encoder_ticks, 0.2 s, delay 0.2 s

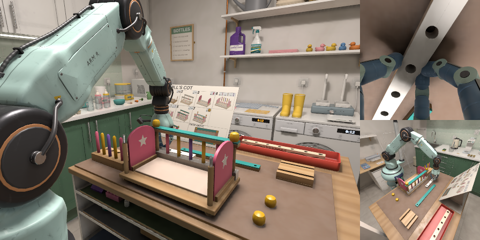R joints -18 43 81 -2 50 20, 553 187 31, 0 0 -100, 100 0 0, 14, tips 0 -31 146, 7 5 143, -2 5 144. Torso joints 307. Base. Camera -90 -329 354, 81 54 -24, 55 -84 -1
1840,2542,2969,2026,2622,2270,14,0,-31,146,7,5,143,-2,5,144,307,0,0,2048

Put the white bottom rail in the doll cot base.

1840,2534,2968,2027,2631,2270,32,0,6,125,-27,-15,108,31,-19,105,307,0,0,2048
